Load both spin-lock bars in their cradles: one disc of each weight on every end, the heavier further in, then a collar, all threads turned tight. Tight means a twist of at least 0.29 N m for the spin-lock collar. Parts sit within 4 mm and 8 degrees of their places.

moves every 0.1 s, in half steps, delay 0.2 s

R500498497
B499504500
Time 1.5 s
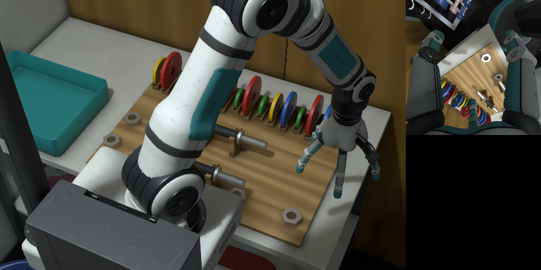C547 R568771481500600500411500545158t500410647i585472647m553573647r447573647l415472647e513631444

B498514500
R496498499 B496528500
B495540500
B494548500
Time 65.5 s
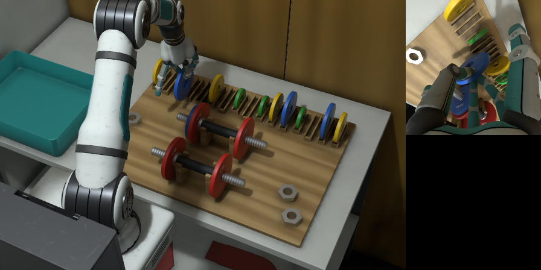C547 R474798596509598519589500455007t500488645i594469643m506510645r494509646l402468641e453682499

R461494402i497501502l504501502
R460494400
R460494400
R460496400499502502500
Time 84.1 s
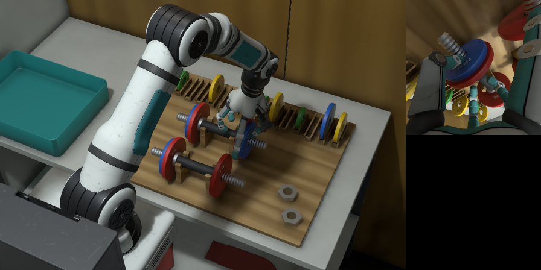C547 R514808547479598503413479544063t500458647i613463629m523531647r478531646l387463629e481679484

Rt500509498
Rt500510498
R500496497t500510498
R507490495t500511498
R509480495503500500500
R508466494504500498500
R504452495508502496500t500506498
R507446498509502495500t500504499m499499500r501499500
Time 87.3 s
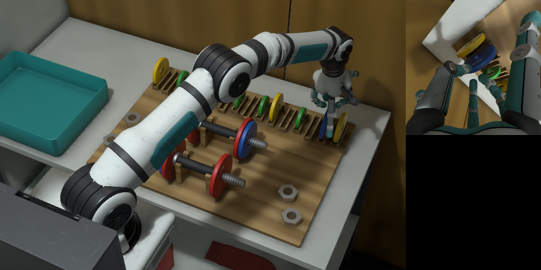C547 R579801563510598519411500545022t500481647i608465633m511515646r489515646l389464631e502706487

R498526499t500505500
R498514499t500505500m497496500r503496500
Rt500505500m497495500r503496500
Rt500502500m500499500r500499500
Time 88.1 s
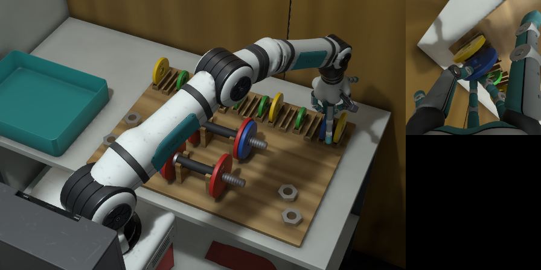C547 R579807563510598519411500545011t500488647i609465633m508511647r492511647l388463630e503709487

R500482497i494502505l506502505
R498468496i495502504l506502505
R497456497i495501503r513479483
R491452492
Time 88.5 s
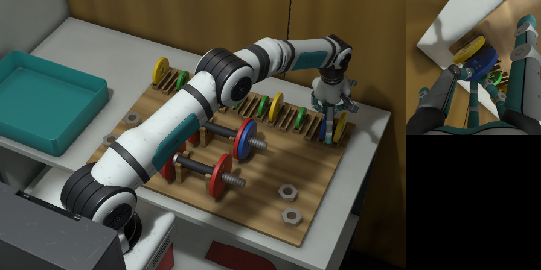C547 R579807563509598518411500545008t500489645i604466637m506511646r494511646l395466636e503709487

R473458473
R457468452i496502502
R438478434i495502503
R428486424499502502500i494502503
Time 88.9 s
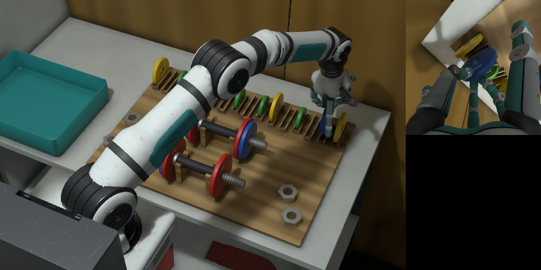C547 R577800560510598519411500545008t500489645i599468640m506511646r494511646l399467639e500700485

R425490421i495502503
R425494421499500502500
R425494421t500525481i496501502m487478483r512478483l501500501
R426494419i498500501
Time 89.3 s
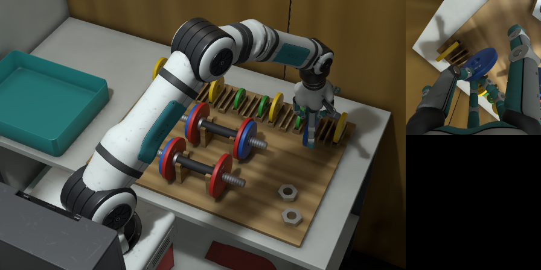C547 R562798545510598519411500546008t500489645i593470644m506511646r494511646l399467640e492681476

R426494419
R425494421
R425494421497500503500
R425496421
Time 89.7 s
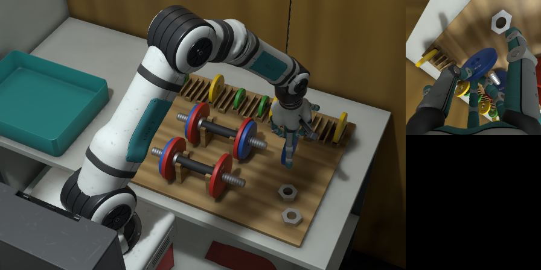C547 R546798528510598519411500546008t500489645i590470645m506510646r494510646l401468641e483668467

R425502421
R428508426
R440516441
R454522458
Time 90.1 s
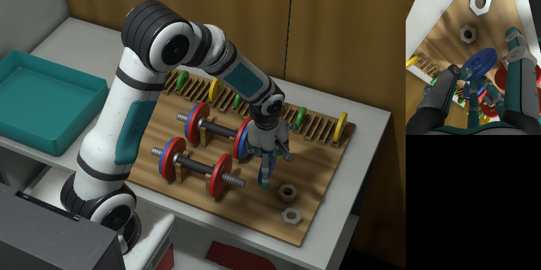C547 R530798511509598518411499546008t500489646i590470645m506510646r494510646l402468641e473659458

R473518476
R488510490
R495504496
hold
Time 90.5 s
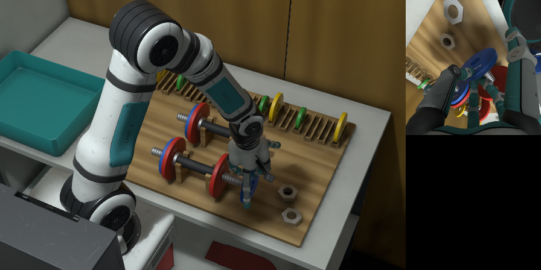C547 R520803502508598518411499546008t500489646i590470645m506510646r494510646l402468641e470657455

hold
hold
R494496501
R486498504
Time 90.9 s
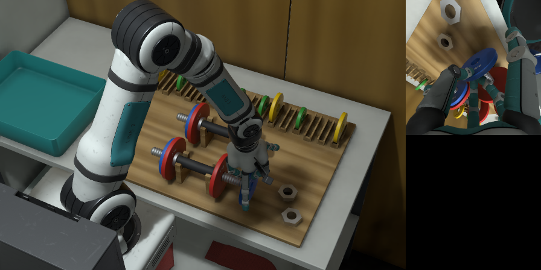C547 R519804502508598518411499546008t500489646i590470645m506510646r494510646l402468641e471657456

R483496505
R483494505
R483494505502500501500
R481496508502500504500
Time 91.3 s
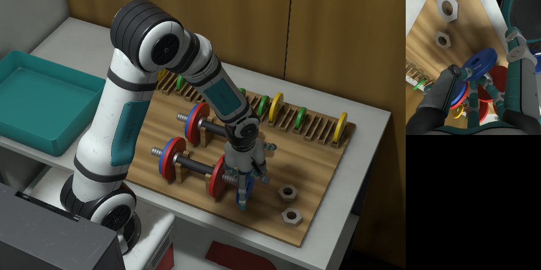C547 R517805503508598517411499546008t500489646i590470645m506510646r494510646l402468641e470657456

R476496511504500511500m488477482r511478483
R470496512506500515500
R474496510507500513500
R482496506505500509500
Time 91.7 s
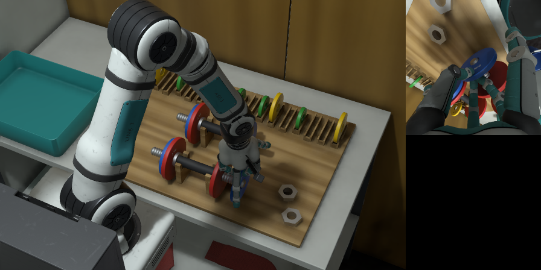C547 R513805505506598518411497546008t500489645i590470645m506510646r493510646l402468641e469657457

R492496501
hold
R497496497
hold
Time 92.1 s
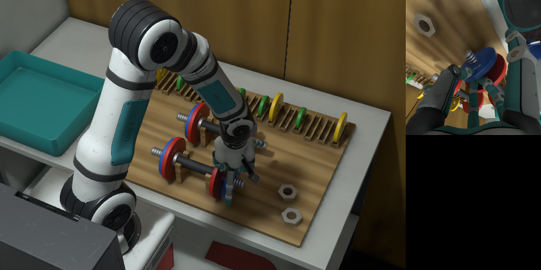C547 R509805507498597522412488546008t500489646i590470645m506510646r493510646l402468641e470657457

R497500497t500520487m490483487r509483488l499500499
R497502497t500507496m497494496r503494496
Rt500499500m500501500r500501500l499500500
hold
Rm501501500r499500500
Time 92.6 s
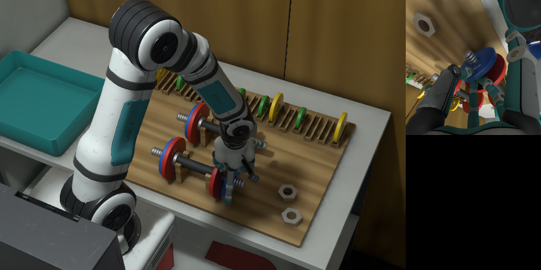C547 R509805507498597523412488545008t500488646i590470645m507510646r493510646l404469642e470657457

R498496499t500500499r499500499
R500488497t500498499m502503499r498502499
R500482497t500493500i508498496m505506500r495505500l495498497
R498480496t500488500i513496492m508511500r492509500l490497493
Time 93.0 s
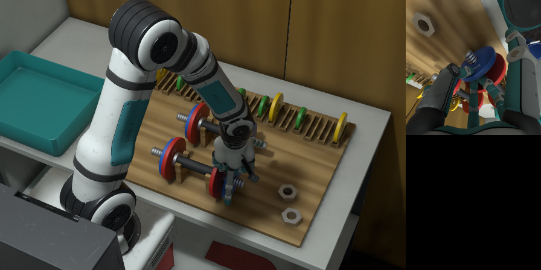C547 R508805507498597523412487545012t500486646i590470645m507511646r492512646l402468641e470657457

R497480497t500488501i513496492m510513500r492510501l490497492
R497480500t500489501i511496492r493510501
R493482502503500503500t500490501i510497492m507509501r494509501l493498494
R489488504503500505500t500489500i508498493m507511501r494509500l493498494
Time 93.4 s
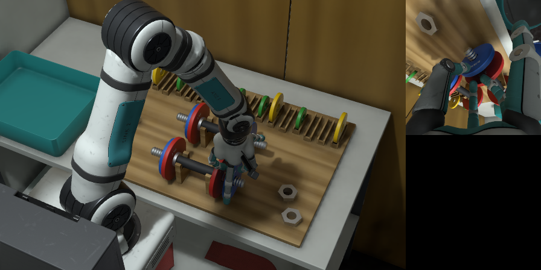C547 R508801507498597522412488546034t500475646i601467639m515520646r485520646l395466636e467656455

R486494504503498505500i506498495l496499497
R485498506505498507500m502504500l497499497
R486504504504500508500m500500501
R487514503502500507500m500499500
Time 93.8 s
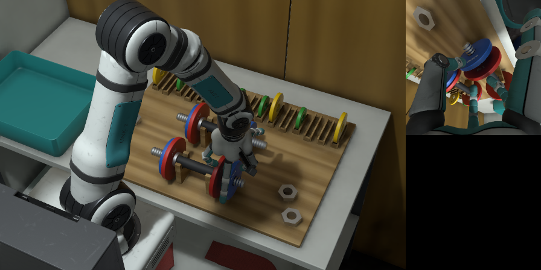C547 R506798508495597524412484545060t500462647i611464631m523532646r478530646l389464631e465655453

R493534502
R496548499
R490540502
R481522508
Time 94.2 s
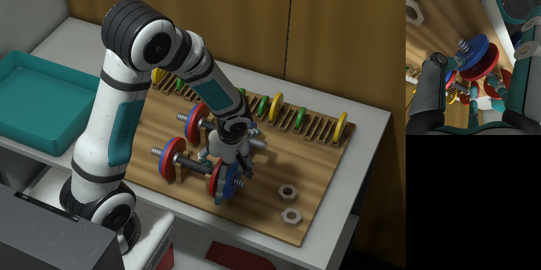C547 R503801509491596526413480544062t500461647i613463629m523532647r477532646l387463629e468656456

R473508511
R467502512
R474500510
R483500505t500503499
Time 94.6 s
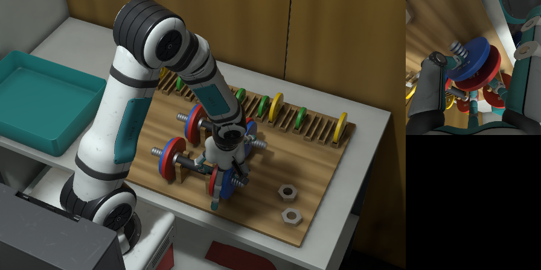C547 R500808511491596526413480544064t500459647i613463629m523532646r477532646l387463629e471659461

R492500501
R494500501t500505499
hold
Rt500506499
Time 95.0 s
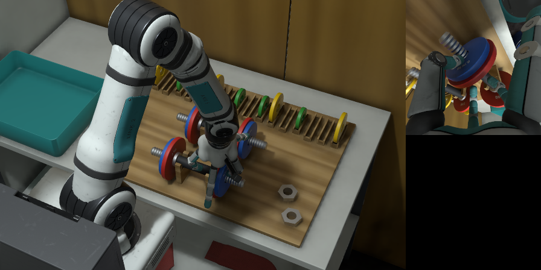C547 R497808513492596526413480544064t500458647i613463629m523532646r477532646l387463629e469658461

Rt500507499
hold
R496498499t500508499
R501496498t500508499
R507490495t500509498
R509478495
R509466495
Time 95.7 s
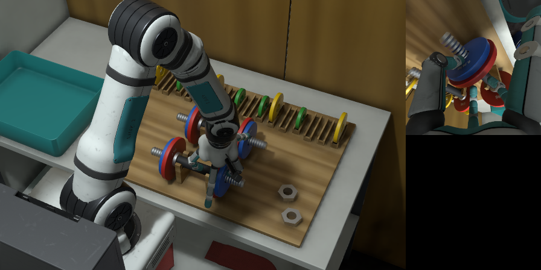C547 R497808513491596526413480544063t500460647i613463629m523532646r477532646l387463629e469658461

R505454497
R503446500t500501500m499499500r500499500
R511458514t500498500m497496500r502496500
R522476533t500497501m495494500r504493500
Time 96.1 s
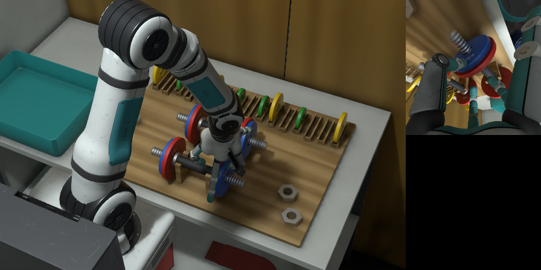C547 R499800512491596526413480544059t500466646i613463629m523532646r477532646l387463629e466656457

R539488560500500497500m494492500r506492500
R554490580498500493500m493491500r507491500
R557494588496500492500m493491500r507491500
R558496591498500490500t500504499m499499499r501499499
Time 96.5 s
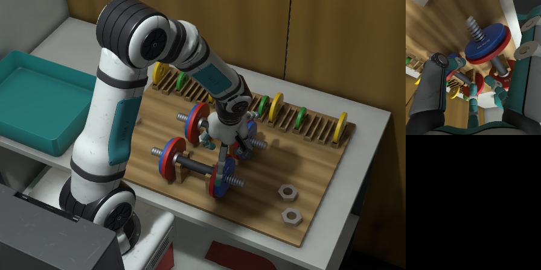C547 R505795522493596526412481544050t500463646i613463629m518525646r482525646l387463629e465656457

R558498591498500490500t500515495i498501502m495493495r505493495l504501503
R558498591498500490500t500502500i500500499m499498500r501498500l501500500
R558498591499500492500t500501502i501500499r501499502l499500499
R559498592499500492500t500501503r500500503
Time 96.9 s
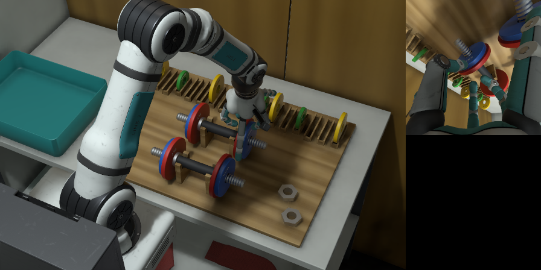C547 R518795542499597522411489545032t500472644i612464630m512518644r487517644l389464631e472663469

R559500592498502490500t500507501i501500499m499498501r501498501
R558504591498502490500t500510500
R556512589498500490500t500506500
R554522583498500490500t500504498m498497498r503497498
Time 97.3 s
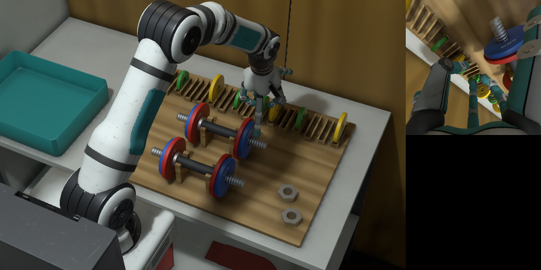C547 R532795563505598520411495545029t500474647i613463629m512517647r488517647l387464629e478674481

R541534564t500512493i497501503m493490494r508490494l504501503
R527538543t500501500i501500500m500501500r500501500l500499500
R513530519i501500500m502503502r498503502l499499500
R505516504
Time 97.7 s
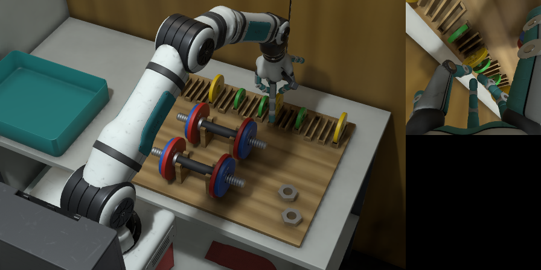C547 R542802579509598517411500545012t500485643i612464630m508511644r492511644l389464630e484691493

R501506498
hold
R500502497i501499499l499500499
hold
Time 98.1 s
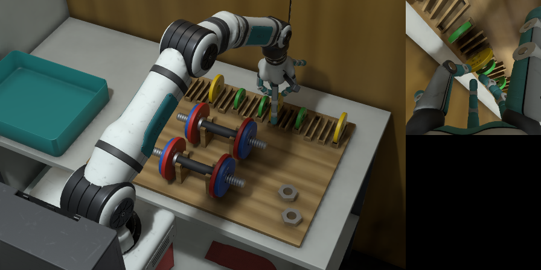C547 R544805581510598518411500545022t500480646i612464630m511515646r489515647l388463630e486696495

hold
hold
R500510497
R500522497t500501500m499499500r501498500
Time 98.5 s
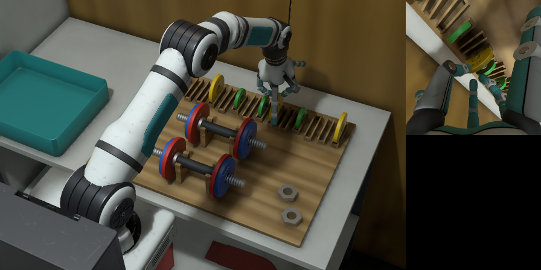C547 R543805581510598518411500545023t500480646i613463629m511515646r489515647l389464631e486696495

R500528497502498501500t500505500m497496500r503496500
R501526498r503496500
Rt500505500m497496500r503495500
R500504497t500505500m497496500r503495500
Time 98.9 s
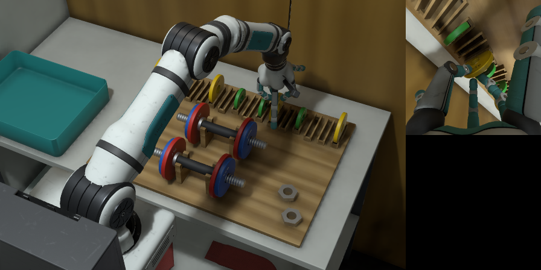C547 R544810581509598519411500545018t500483647i613463629m510514647r490513647l389464631e486698496

Rt500505500m497496500r504495499
Rt500501499m499499499r502498498
Rt500511492i498501502m494491493r507490492l500501500
Rt500522484i496502504m488483486r512482485l503501502
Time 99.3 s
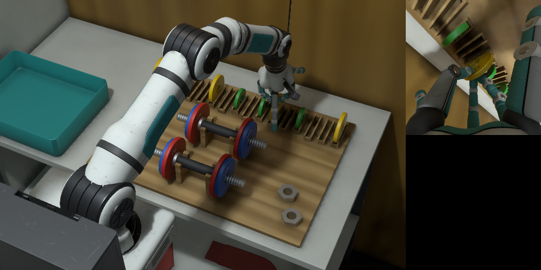C547 R544812581509598519411500545011t500487648i613463629m508511648r493511648l389464631e487699496

R500496497t500528479i493503506m485479482r515478481l505502505
R500484497t500526480i493502506m486480483r514479482l505501504
R500468497i494502505l504501503
R500444497i494502505l504501503
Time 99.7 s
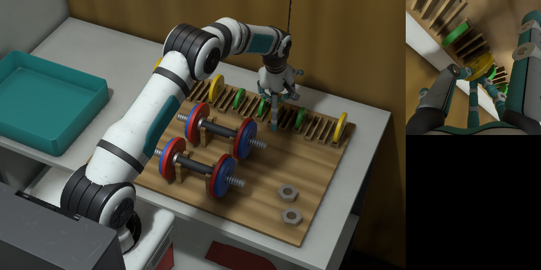C547 R543812580509598519411500545007t500488646i608465634m506509646r494509646l394466636e487699496

R499424492l504501503
R498416470
R496420445
R492438421
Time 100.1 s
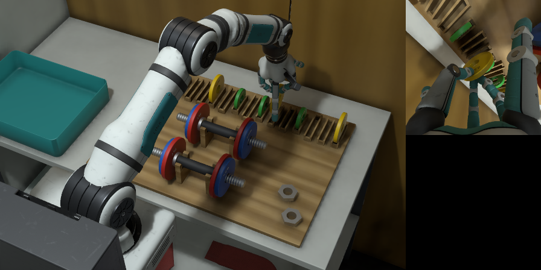C547 R543800579509598519411500545007t500488645i601467639m506510646r494509646l399467639e485694494

R490460407501500498500
R490482399
R490494399
R490508399
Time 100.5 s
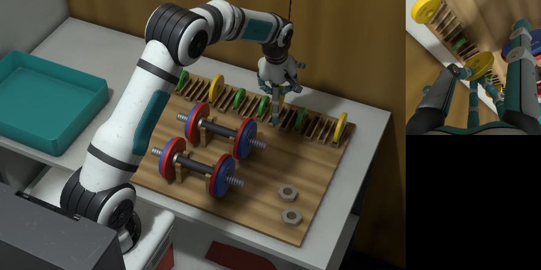C547 R542789562510597520411500545007t500488645i601468640m506510646r494509646l400467640e481677483

R486522403
R482544421
R483560442
R488556467t500525481i499500501m487479483r513478482
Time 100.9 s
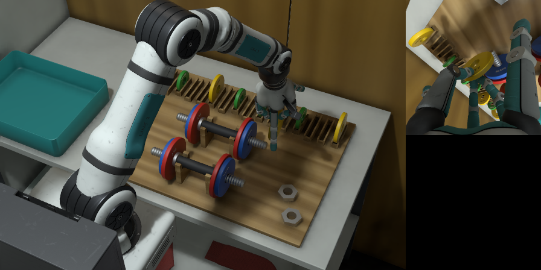C547 R539793541510597520411500545007t500488645i601468640m506510646r494509646l400467640e478668472

R491542485
R494524495
R497508497
R498500499
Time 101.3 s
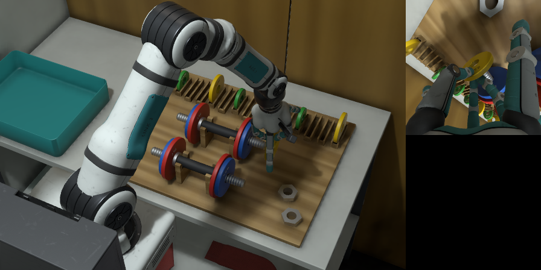C547 R536805535510598519411500545007t500488645i599468640m506510646r494509646l400467640e481670472

hold
hold
hold
R493496502
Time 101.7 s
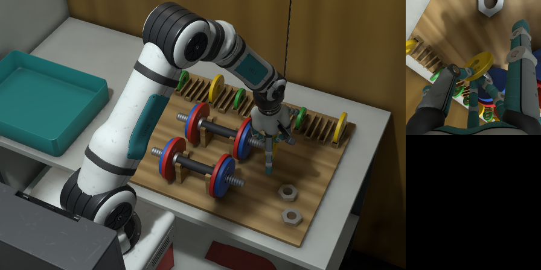C547 R536807535510598519411500545007t500488645i599468640m506510646r494509646l400467640e481670473

R486498504
R482496506
R483494505
R485496506502500501500m488479483r512477483
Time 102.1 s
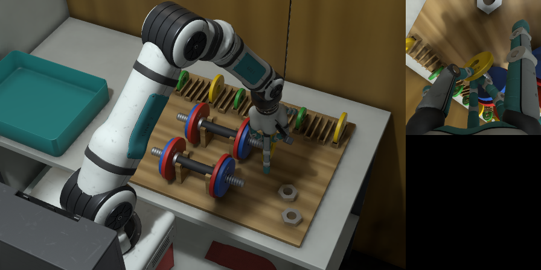C547 R534807536510598519411500545007t500488645i599468640m506509646r494509646l400467640e481670474

R486496504502500504500
R483496505505500509500
R482496506509500515500
R486496504507500513500
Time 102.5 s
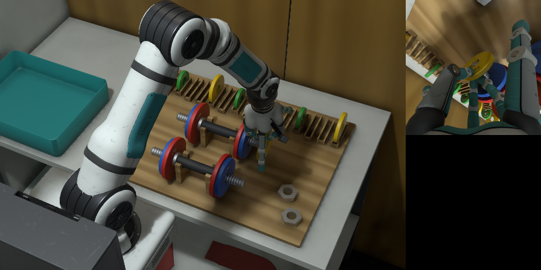C547 R531807538508598521411498545007t500488645i599468640m507509646r494509646l400467640e480670474

R490496502505500509500
hold
hold
hold
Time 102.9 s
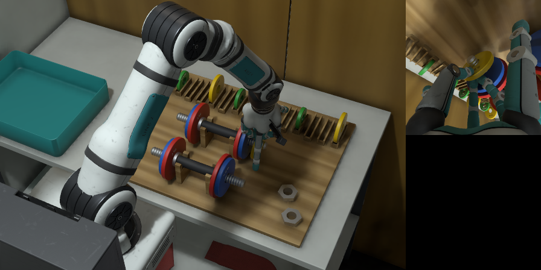C547 R528807539500597525411489545007t500488645i599468640m507509646r494509646l400467640e481671474

R497498500t500514492m493489493r506488492
R497500497t500501500m499500500r500499500
R497500497t500499500m500501500r500501500
hold
R498496499t500500499m501501499r500500499
R497490497t500500499m501502500r499501500
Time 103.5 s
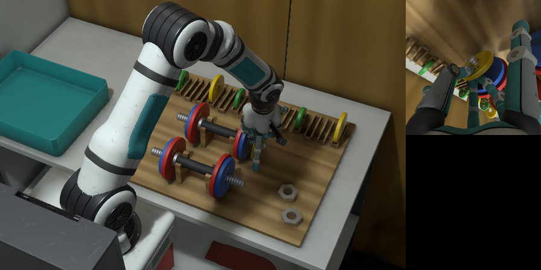C547 R528807539499597525411488544009t500486647i599468640m507509646r494510647l400467640e481671474

R497486497t500496499i501500499m503506500r497504500l499500499
R497484497t500491499i507498495m506511500r493509499l494498495
R498484499t500487500i510497492m509515500r492510500l495498496
R500484497t500488501m509514501r492511500l488496490
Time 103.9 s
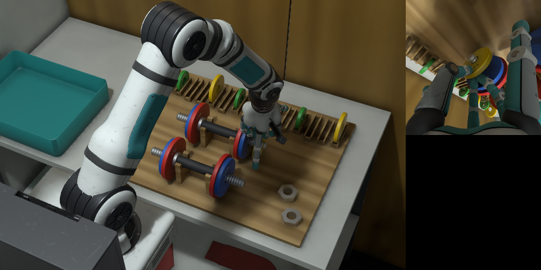C547 R528805539500597525411488544014t500484646i599468640m509510646r492512647l400467640e480670473

R500484497t500489501i506498494m510515501r492510501
R498484499t500490501i507498494m511517501r493509500
R497484500t500489500i506498495m512519500r493509500l496499496
R497486500t500489500i506498494m510516500r493509500l496499497
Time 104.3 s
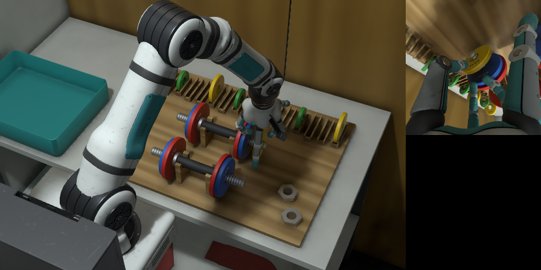C547 R528802539500597525411488545044t500469646i607465635m518523645r483524646l394465635e479668472

R497486500497500503500t500491500i502499498m506510501r494509500l497499498
R493490502493500505500t500496500m503505502
R492492504491498508500m499497501l496499496
R491494505488498511500m497495501r499501500
